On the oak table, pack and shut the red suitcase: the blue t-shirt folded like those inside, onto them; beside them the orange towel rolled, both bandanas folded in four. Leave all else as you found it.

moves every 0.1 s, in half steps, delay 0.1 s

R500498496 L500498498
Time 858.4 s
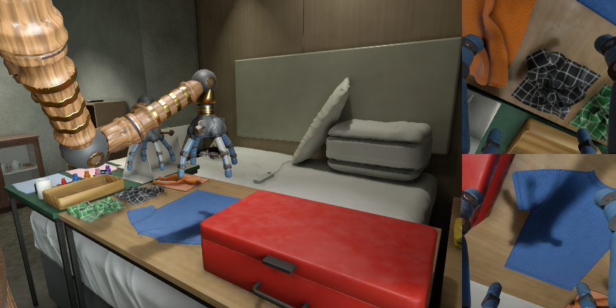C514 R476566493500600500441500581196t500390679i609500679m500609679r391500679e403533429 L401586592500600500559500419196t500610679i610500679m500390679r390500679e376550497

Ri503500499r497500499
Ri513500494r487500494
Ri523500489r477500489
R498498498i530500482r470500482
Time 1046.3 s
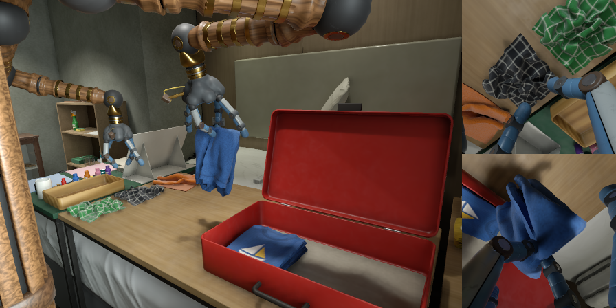C514 R485534479521594527559466573001t500488678i616500677m501509681r384500677e547465390 L373579570501600500439500420040t500530679i646500658m500470678r354500657e275479545

R539498478e502490446
R541498480e500488448
R539500482
R523500487
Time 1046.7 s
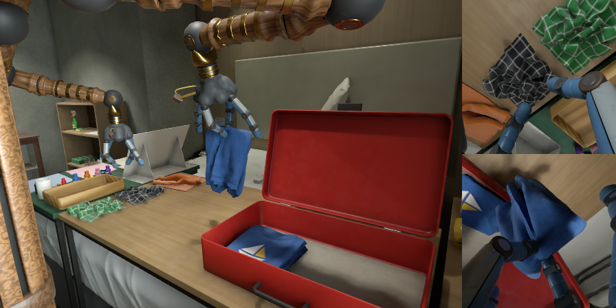C514 R494534475521594527559466573001t500488678i616500677m501509681r384500677e547463378 L373579570501600500439500420040t500530679i646500658m500470678r354500657e275479545

hold
hold
hold
hold
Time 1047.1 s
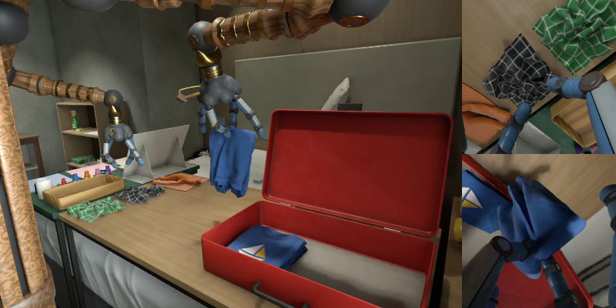C514 R495534475521594527559466573001t500488678i616500677m501509681r384500677e547463377 L373579570501600500439500420040t500530679i646500658m500470678r354500657e275479545

hold
R519498489
R535498482
R541498478
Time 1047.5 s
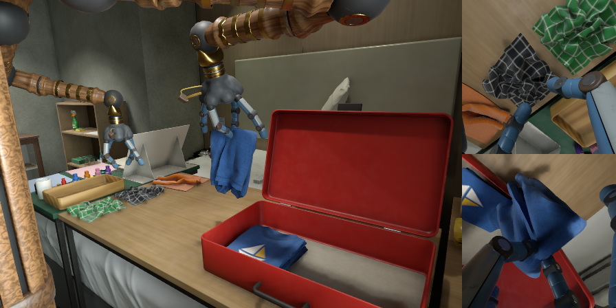C514 R499534473522594527559466573001t500488678i616500677m501509681r384500677e547463372 L373579570501600500439500420040t500530679i646500658m500470678r354500657e275479545

R541500478e494490452
R541500480e494488454
R541500482e494490454
R541498482e492492458
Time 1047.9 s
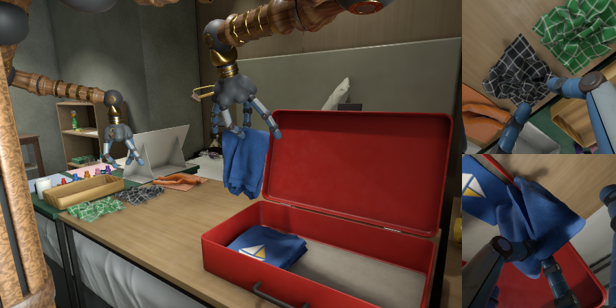C514 R508534469521594527559466573001t500488678i616500677m501509681r384500677e546460361 L373579570501600500439500420040t500530679i646500658m500470678r354500657e275479545

R539498482e492492462
R539500482e492490462
R541502482
R541502484
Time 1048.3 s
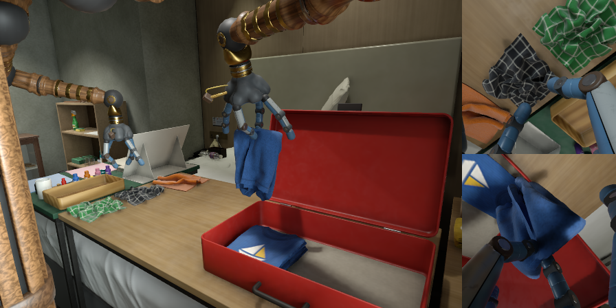C514 R517534466521594527559466573001t500488678i616500677m501509681r384500677e543458352 L373579570501600500439500420040t500530679i646500658m500470678r354500657e275479545

R541504484
R541508484
R537512484
R537516486
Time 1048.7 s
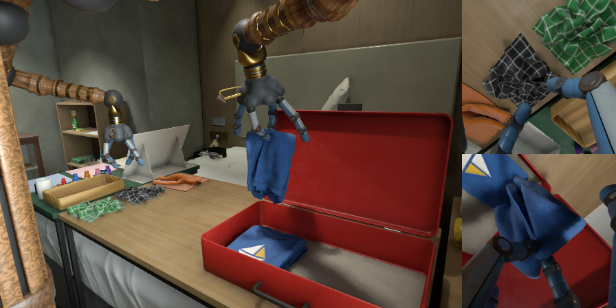C514 R526536463521594527559466573001t500488678i616500677m501509681r384500677e541459345 L373579570501600500439500420040t500530679i646500658m500470678r354500657e275479545

R535520488502502498500e493504484
R528528491
R520532497
R510536500
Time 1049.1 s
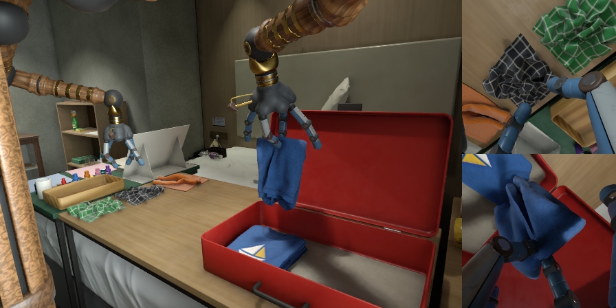C514 R532543462522594527560465572001t500488678i616500677m501509681r384500677e540461342 L373579570501600500439500420040t500530679i646500658m500470678r354500657e275479545

R506534502
R502532500
R500528500
R498522498
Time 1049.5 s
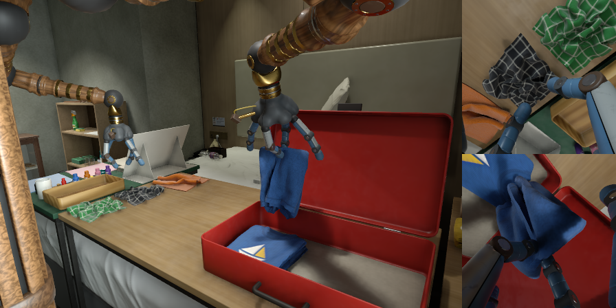C514 R533550462522594527560465572001t500488678i616500677m501509681r384500677e539467342 L373579570501600500439500420040t500530679i646500658m500470678r354500657e275479545

R498516498
R498512498
R498508498
hold
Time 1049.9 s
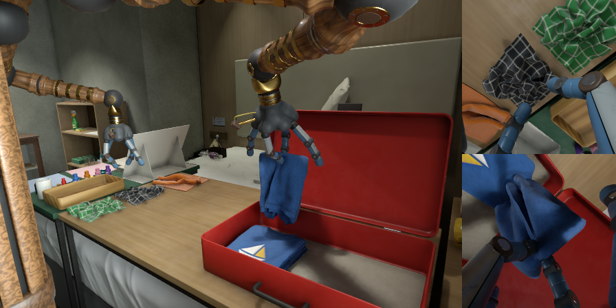C514 R533553462522594527560465572001t500488678i616500677m501509681r384500677e539469342 L373579570501600500439500420040t500530679i646500658m500470678r354500657e275479545

R500500498500498500500
hold
R498498498500500500500
hold
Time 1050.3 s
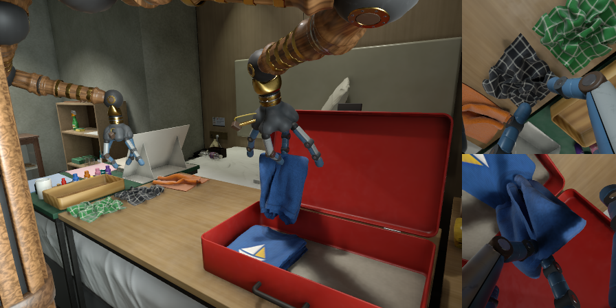C514 R533553462522594527559465573001t500488678i616500677m501509681r384500677e539469342 L373579570501600500439500420040t500530679i646500658m500470678r354500657e275479545

hold
hold
hold
hold
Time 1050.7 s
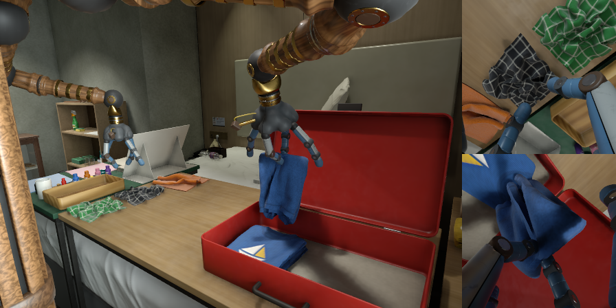C514 R533553462522594527559465572001t500488678i616500677m501509681r384500677e539469343 L373579570501600500439500420040t500530679i646500658m500470678r354500657e275479545

hold
hold
hold
hold
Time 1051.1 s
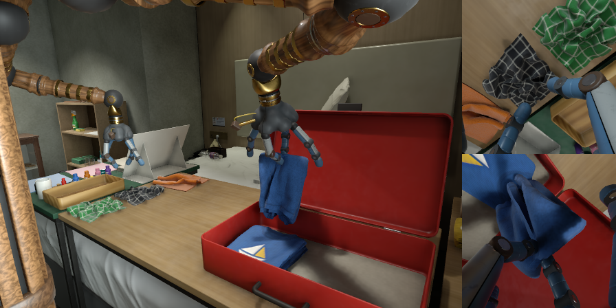C514 R533553462522594527559465572001t500488678i616500677m501509681r384500677e539469343 L373579570501600500439500420040t500530679i646500658m500470678r354500657e275479545

hold
hold
hold
hold
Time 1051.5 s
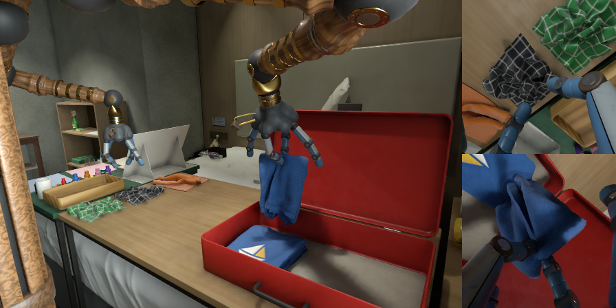C514 R533553462522594527559465572001t500488678i616500677m501509681r384500677e539469343 L373579570501600500439500420040t500530679i646500658m500470678r354500657e275479545

hold
hold
hold
hold
R500500500e504496506
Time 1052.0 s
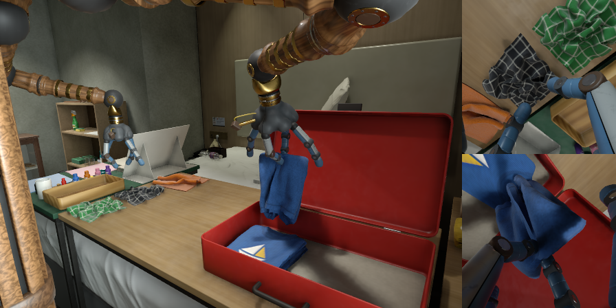C514 R533553462522594527559465572001t500488678i616500677m501509681r384500677e539469343 L373579570501600500439500420040t500530679i646500658m500470678r354500657e275479545

R502504502502500498500e502502504
R504508504504500496500e500508504
R506510506506500496500
R506514504506500494500
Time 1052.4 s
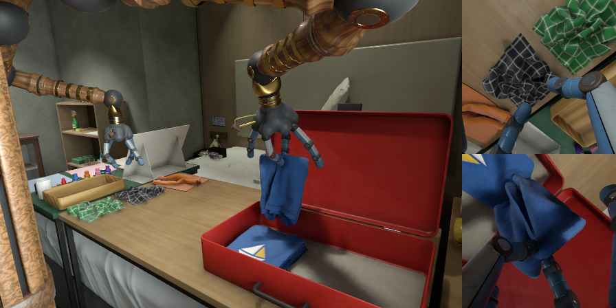C514 R534555463523593529559463572001t500488678i616500677m501509681r384500677e539470343 L373579570501600500439500420040t500530679i646500658m500470678r354500657e275479545

R504518502508500494500
R500520502508500494500
R500520500508500492500
R498522498506500494500
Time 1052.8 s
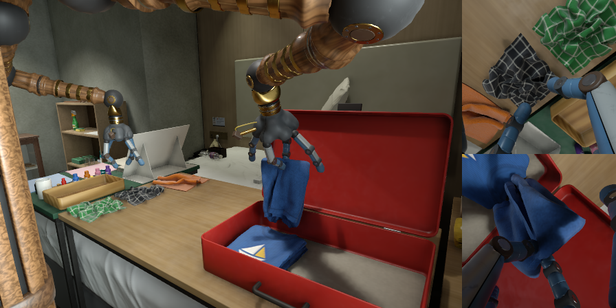C514 R535559465527590534557457570001t500488678i616500677m501509681r384500677e536476340 L373579570501600500439500420040t500530679i646500658m500470678r354500657e275479545

R496522496506500496500
R496520494506500496500
R492520492504500496500
R492518490504500496500
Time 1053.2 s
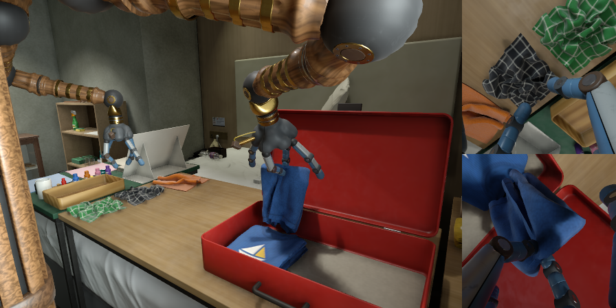C514 R535564464530588538556452568001t500488678i616500677m501509681r384500677e533482337 L373579570501600500439500420040t500530679i646500658m500470678r354500657e275479545

R491516488
R489514485e492508492
R489512485e496502496
R489510485
